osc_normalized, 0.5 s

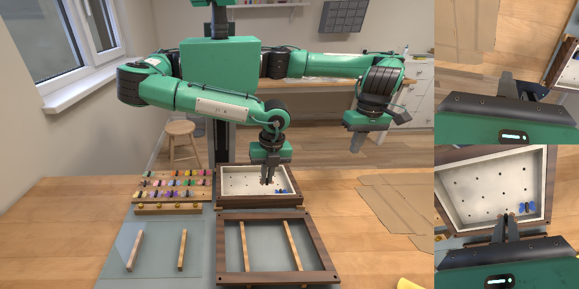R 543 135 99, 0 0 -100, -1 100 0, 7. L 488 413 164, 0 0 -100, 1 -100 0, 0. Base. Camera 1024 -4 528, -85 -2 -53, 0 100 -3

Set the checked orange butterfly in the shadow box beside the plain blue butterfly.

[0.004, -0.006, -0.206, 0.000, 0.000, 0.000, 0.92, 0.000, 0.000, 0.000, 0.000, 0.000, 0.000, 1.00, 0.000, 0.000, 0.000]
